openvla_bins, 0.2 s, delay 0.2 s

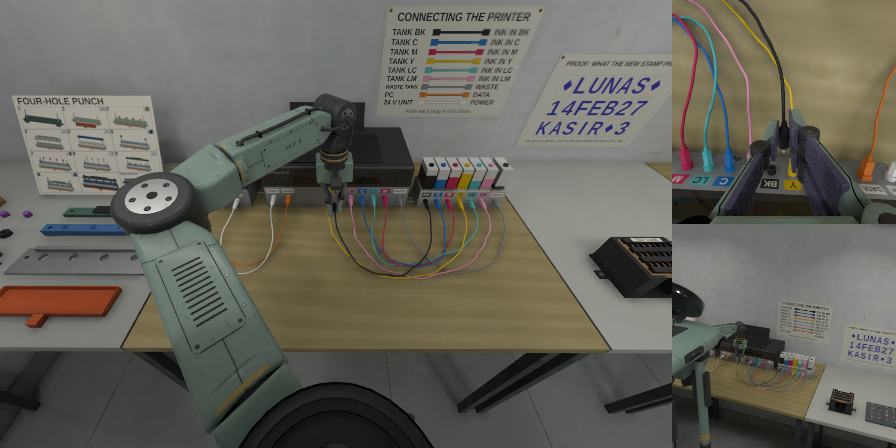R -4 -47 724, 0 71 70, -100 4 -4, 11. Base. Head 0 45. Camera 570, 0 -71 -71

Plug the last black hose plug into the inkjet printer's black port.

129 130 140 129 129 129 0 128 128 128 128 128
